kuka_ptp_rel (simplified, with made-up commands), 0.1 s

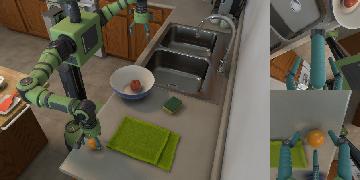R joints 102 78 -101 84 -88 91 65, 437 -508 36, 0 0 -100, -86 -50 0, 83. L joints 122 38 -88 104 -60 104 -110, 401 134 238, 0 0 -100, 0 -100 0, 102. Torso joints 705. Camera 819 -899 873, -29 65 -70, 92 40 -1

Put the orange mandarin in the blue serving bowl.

R: PTP_REL {A1 -0.17, A2 0.03, A3 0.02, A4 0.09, A5 -0.03, A6 -0.16, A7 0.06}
